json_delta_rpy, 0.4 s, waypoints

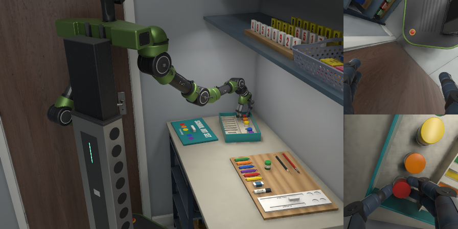R 771 -316 896, -1 1 -100, -94 34 1, 21, tips 0 -20 145, 12 18 146, -12 19 146. L 128 221 768, 21 0 -98, -98 0 -21, 126, tips 0 75 145, 12 -74 147, -12 -74 147. Base. Camera -1103 -1330 1857, 69 60 -41, 64 -77 -4

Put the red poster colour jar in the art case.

{"right": {"position": {"x": -0.2, "y": -0.4, "z": -1.8}, "rotation": {"roll": 0.1, "pitch": 0.1, "yaw": 0.0}, "grip": 0.20, "thumb": {"thumb_x": 0.0, "thumb_y": -2.8, "thumb_z": 0.0}, "index": {"index_x": 0.0, "index_y": 2.5, "index_z": 0.0}, "middle": {"middle_x": 0.0, "middle_y": 2.5, "middle_z": -0.1}}, "left": {"position": {"x": 0.2, "y": -0.3, "z": 0.0}, "rotation": {"roll": -0.1, "pitch": -0.2, "yaw": 0.0}}, "base": {"forward": -0.3, "left": 0.0, "turn_left": 0.0}}
